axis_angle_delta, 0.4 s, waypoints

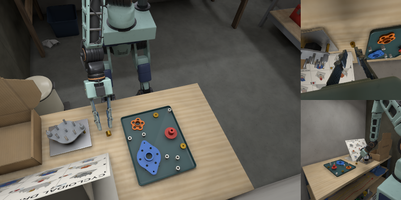R 519 -172 62, 65 -3 -76, -10 99 -12, 30. Base. Camera 905 -142 806, -51 21 -83, 27 96 8

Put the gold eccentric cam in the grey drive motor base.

position: -0.2 0.5 -1.0; rotation: 0.89 -0.44 -0.04 8.2
base: 0.0 0.0 0.0
